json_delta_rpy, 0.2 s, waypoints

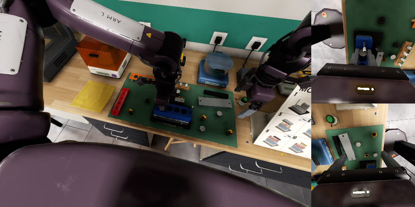R 439 -233 955, 0 0 -100, -100 0 0, 110. L 399 52 877, 0 0 -100, 100 0 0, 24. Base. Camera 121 15 1359, 50 13 -86, 24 -97 0

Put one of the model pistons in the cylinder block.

{"right": {"rotation": {"roll": -0.1, "pitch": 0.0, "yaw": 0.0}}, "left": {"position": {"x": 0.1, "y": -0.9, "z": -3.8}, "rotation": {"roll": -0.1, "pitch": -0.1, "yaw": 0.0}, "grip": 0.14}, "base": {"forward": 0.0, "left": 0.2, "turn_left": 0.0}}
